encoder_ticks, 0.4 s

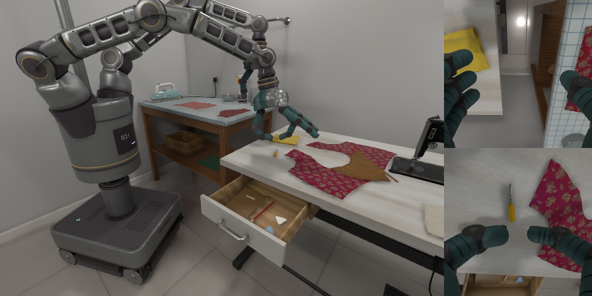R joints -22 74 -16 48 -12 53 30, 950 54 185, 22 -3 -97, 97 -12 23, 26, tips 0 -29 208, 37 164 207, 0 26 210, -37 164 207. L joints 12 44 12 69 -31 69 -19, 819 335 335, 0 0 -100, -89 45 0, 139, tips 0 86 232, 37 -82 235, 0 -82 235, -37 -82 235. Torso joints 44. Camera 943 -834 514, -25 88 -39, 96 27 -2
1795,2886,1870,2596,1914,2651,2388,26,0,-29,208,37,164,207,0,26,210,-37,164,207,2188,2545,2189,2829,1699,2838,1829,139,0,86,232,37,-82,235,0,-82,235,-37,-82,235,44

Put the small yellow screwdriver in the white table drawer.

1810,2922,1873,2582,1911,2622,2377,26,0,-28,208,37,163,207,0,26,211,-37,163,207,2188,2545,2189,2829,1699,2838,1829,140,0,86,232,37,-83,235,0,-83,235,-37,-83,235,44
